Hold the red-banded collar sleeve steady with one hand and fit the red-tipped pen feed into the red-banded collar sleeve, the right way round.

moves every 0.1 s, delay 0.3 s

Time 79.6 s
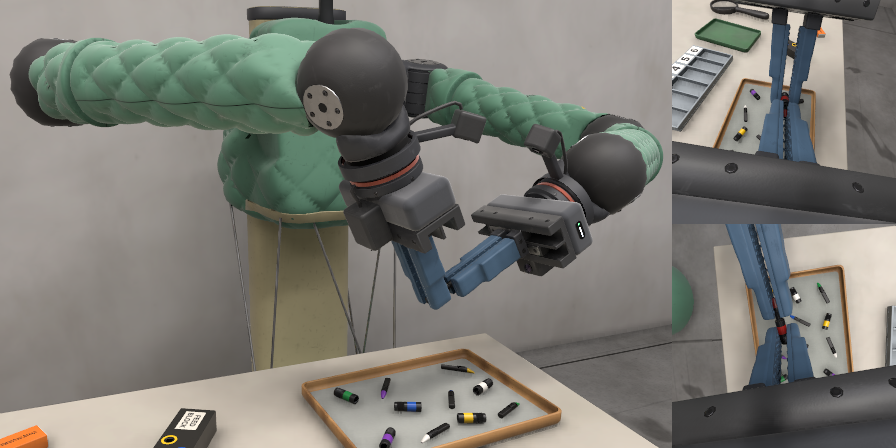C513 R521554392537591521549500413008e406503467 L525551395421542455454509589004e620532536

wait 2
L502497503
L511493508
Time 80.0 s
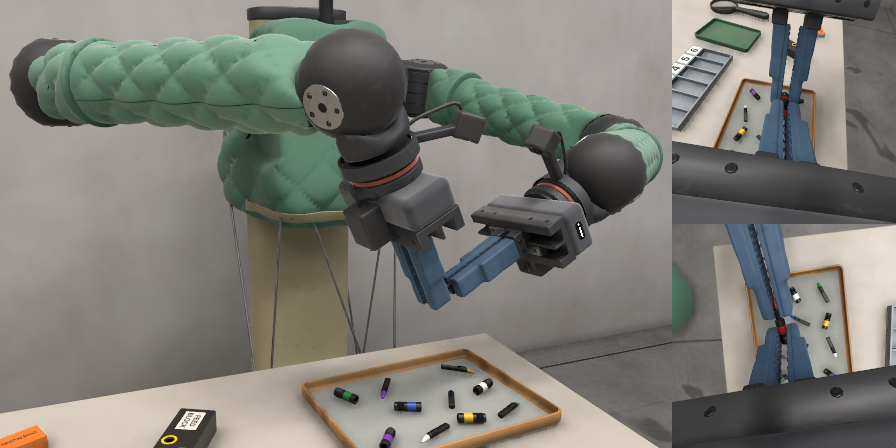C513 R521554392537591521549500413008e406503467 L525551395421542455454509589010e619532536

L521487513e510498506
L532481519e519496512
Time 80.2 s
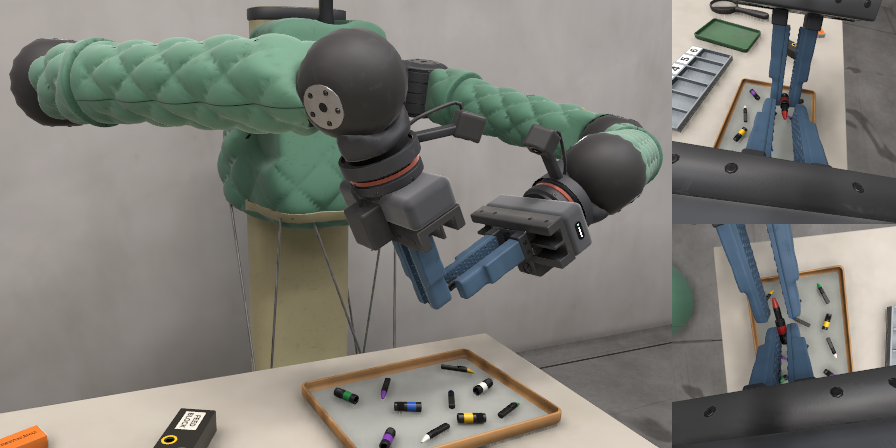C513 R521554393537591521549500413008e406503467 L525551395421542455455509589018e619532536

R501498502500501501500 L536478522e522496515
R501501503502508504500 L536480522
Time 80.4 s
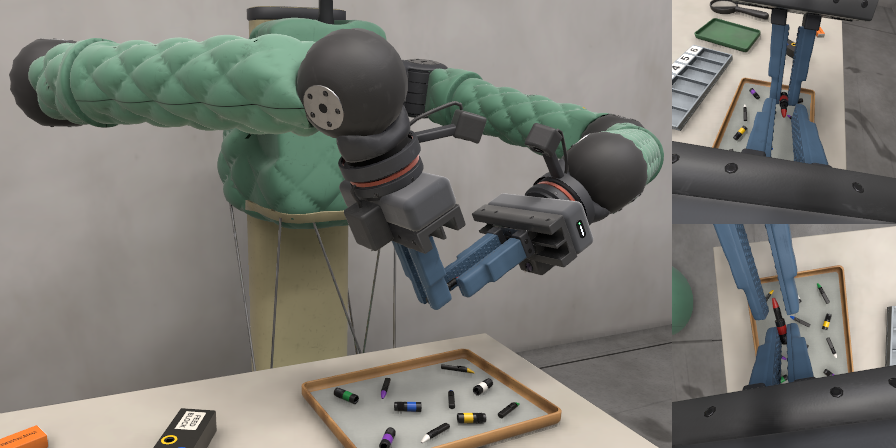C513 R521554393537591521549500413008e406503467 L526551396421542455454509589018e621532537

R500504504505518508500e512497498 L533480520
R500509506508530512500e513492498 L526484516
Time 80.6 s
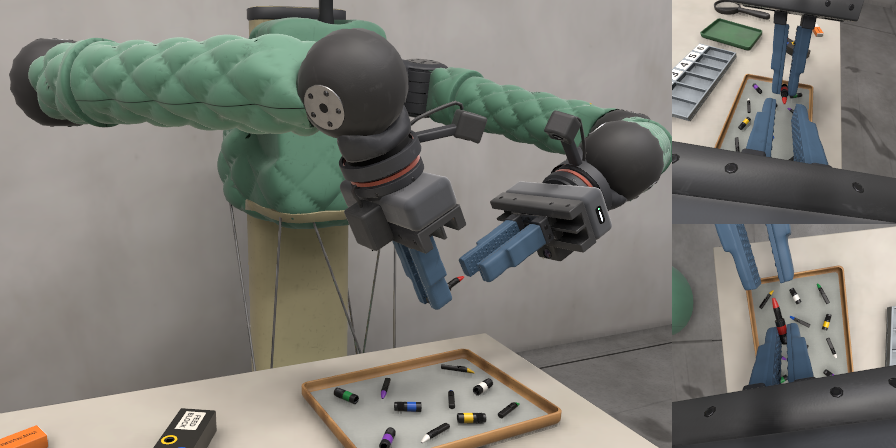C513 R521554393537591521549500413008e406503467 L533547399421542455454509588018e627530541

R500511508509539515500 L518488511
R500513509508544516500 L509494506
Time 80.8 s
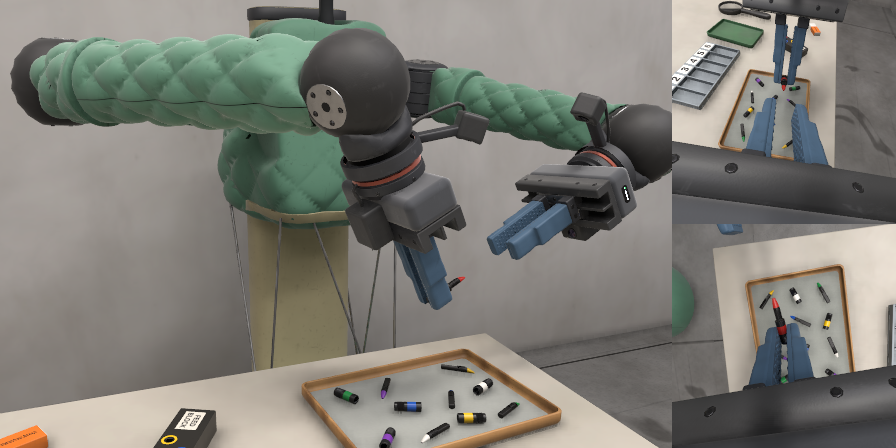C513 R521554393536591520545502411008e406503467 L541543404421542455454509588018e633528545

R500513509507546516500
R499514509506548515500
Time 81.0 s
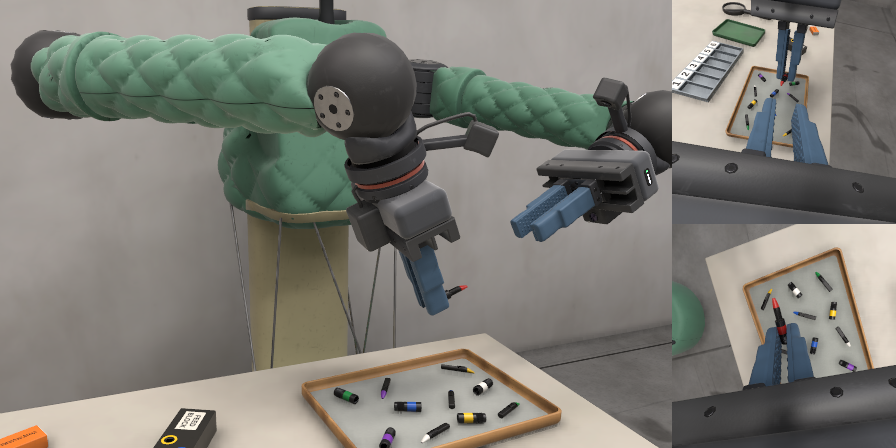C513 R521557394532593518525510404008e406500467 L546540407421542455454509588018e638527549

R499514509504549515500e517490498
R499514508502549514500e520490497 L501498502
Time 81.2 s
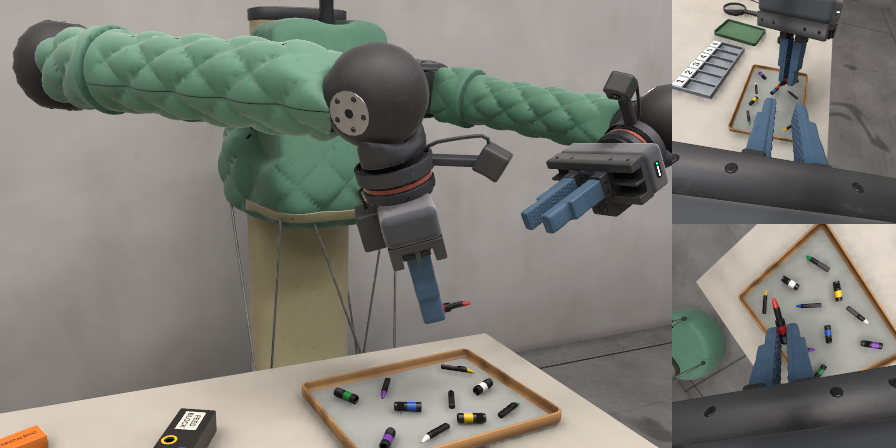C513 R521560396526595515492518402008e407498467 L549539408421542455454509589018e639527550

R500514507501549513500e522492497
R499515504499546511500e522495497
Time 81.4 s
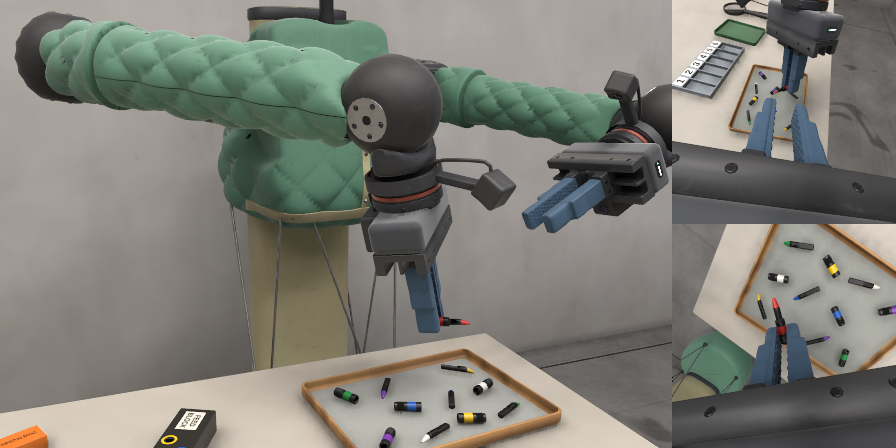C513 R521563397520597512457519412008e408495467 L549539408421542455454509589018e639527550

R499514503498543509500e522496497
R499512502498533507500
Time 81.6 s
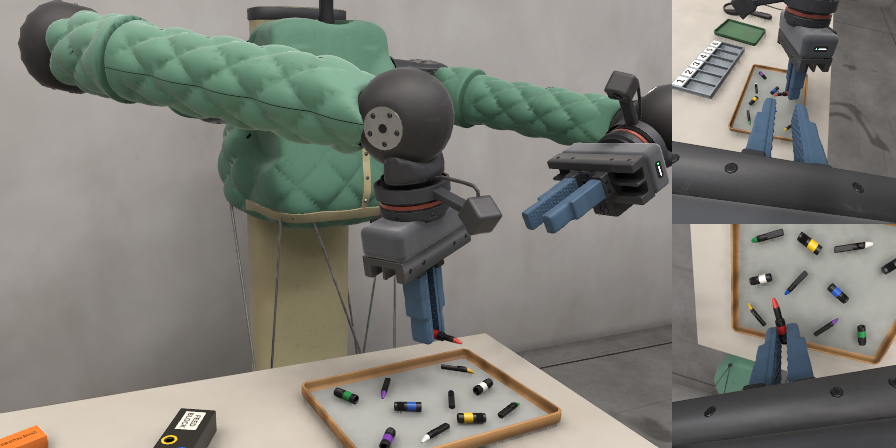C513 R521567399513599507427515433008e410491467 L549539408421542455454509589018e639527551

R499510502498522505500
R499511501499511502500
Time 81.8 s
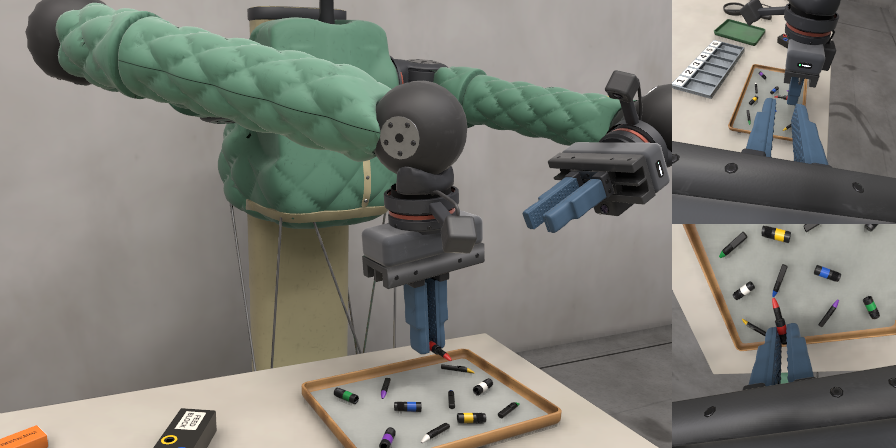C513 R520570399507600504408508462008e413489467 L549539408421542455455509589018e639527551

R500512501
R500507501
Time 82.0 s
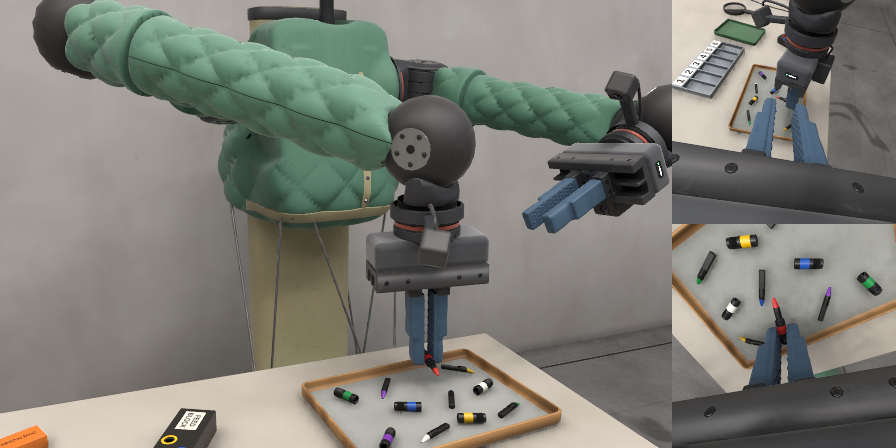C513 R520573400502600501401502487008e415487467 L549539408421542455455509589018e639527550

hold
hold
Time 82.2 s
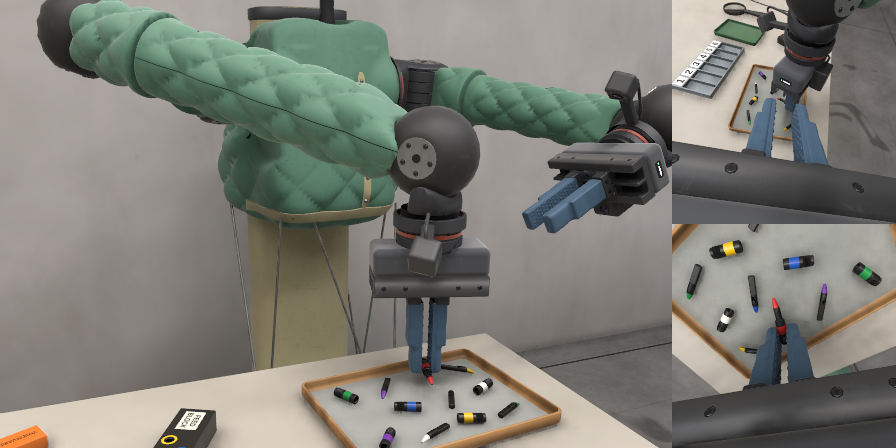C513 R520576400500600500400500496008e416488467 L549539408421542455455509589018e639527550

R501498502
hold
